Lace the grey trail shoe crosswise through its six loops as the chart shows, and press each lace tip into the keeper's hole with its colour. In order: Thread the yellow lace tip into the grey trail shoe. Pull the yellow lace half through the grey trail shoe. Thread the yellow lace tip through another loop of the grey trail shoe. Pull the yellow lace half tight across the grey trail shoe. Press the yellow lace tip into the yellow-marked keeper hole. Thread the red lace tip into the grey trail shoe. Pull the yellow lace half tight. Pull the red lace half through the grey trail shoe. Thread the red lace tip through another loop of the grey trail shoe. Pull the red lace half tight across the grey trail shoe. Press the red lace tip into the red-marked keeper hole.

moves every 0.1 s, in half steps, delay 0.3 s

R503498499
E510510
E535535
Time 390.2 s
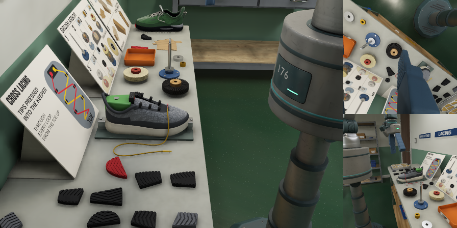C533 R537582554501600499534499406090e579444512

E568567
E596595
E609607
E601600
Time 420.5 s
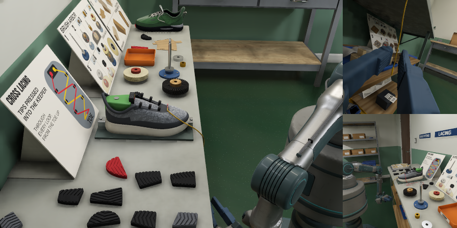C533 R543725462448476582585500553015e572646405

hold
hold
hold
hold
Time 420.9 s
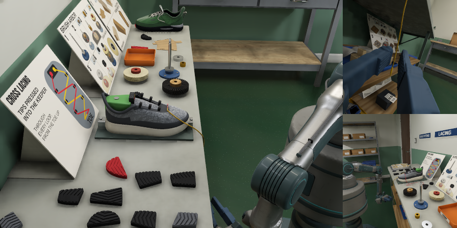C533 R543725462448476582585500553015e572646405

hold
hold
hold
hold
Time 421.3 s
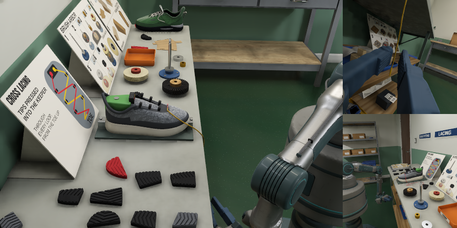C533 R543725462448476582585500553015e572646405

hold
hold
hold
hold
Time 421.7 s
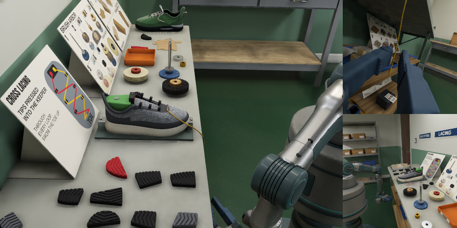C533 R543725462448476582585500553015e572646405

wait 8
R491510513
R483522527
R478528534
R479526532
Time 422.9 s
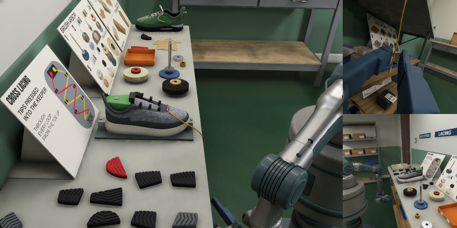C533 R543725462448476582585500553015e572646405

R480524530
R482522529
R481514526
R481504526
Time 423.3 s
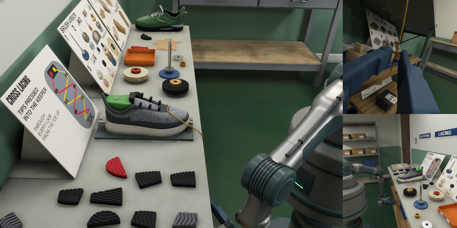C533 R538731468449475582585500553015e568652412

R482496524
R484492521
R492494512
hold
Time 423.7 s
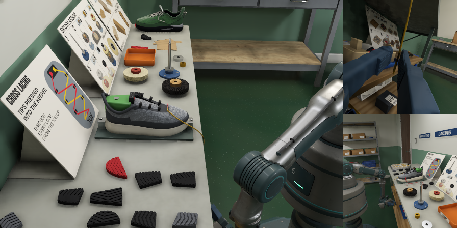C533 R533734474449476582585500553015e564655418

R502498501
hold
hold
hold
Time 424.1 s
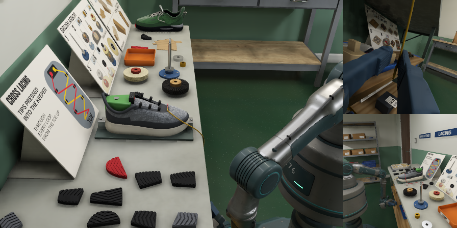C533 R532733476448476582585500553015e562654421

hold
hold
hold
hold
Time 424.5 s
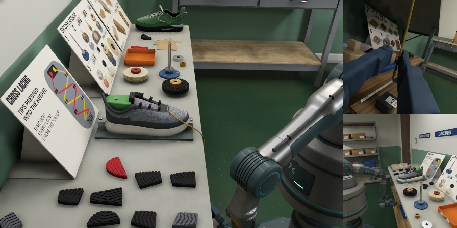C533 R532733476448476582585500553015e562654421

hold
hold
hold
hold
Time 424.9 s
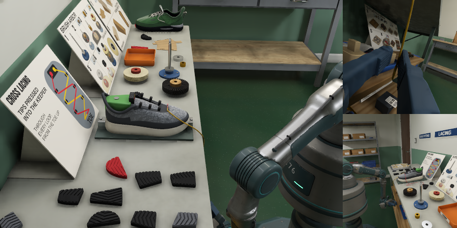C533 R532733476448476582585500553015e562654421

hold
hold
hold
hold
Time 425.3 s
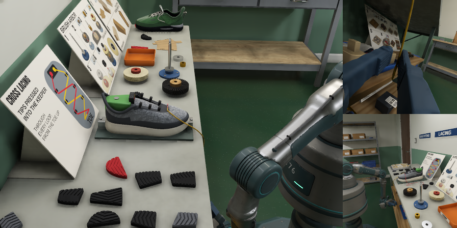C533 R532733476448476582585500553015e562654421

hold
R502498497
R504498493
hold
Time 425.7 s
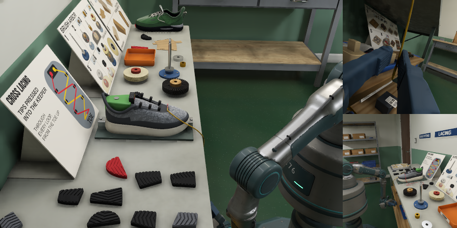C533 R532733476448476582585500553015e562654421

R503498499
hold
hold
hold
